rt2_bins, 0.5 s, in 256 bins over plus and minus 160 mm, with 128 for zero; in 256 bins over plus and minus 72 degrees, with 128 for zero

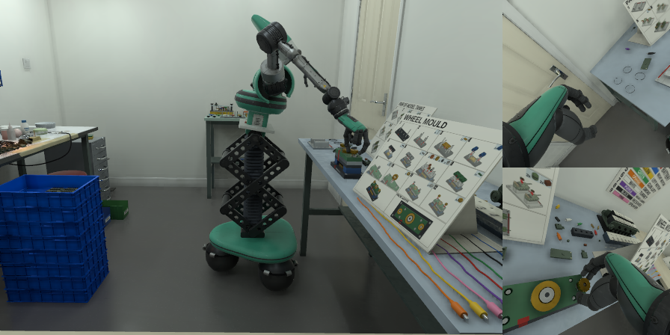R 336 -613 907, 2 4 -100, 78 -63 -1, 33, tips 15 23 125, 24 71 126, 6 71 126, -10 41 64, -21 39 58. L 337 348 1124, 1 0 -100, -96 26 -1, 36, tips 15 -21 124, 24 -72 125, 6 -73 126, -10 -40 66, -21 -39 60. Base. Camera -77 -1841 1164, 2 97 -26, 100 -1 2

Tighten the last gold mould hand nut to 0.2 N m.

0 127 127 128 127 128 162 167 128 128 128 128 128 128 128 128 128 128 128 128 128 129 129 128 128 128 128 128 128 160 128 128 128 128 128 128 128 128 128 128 128 128 128 128 128 128 128 128
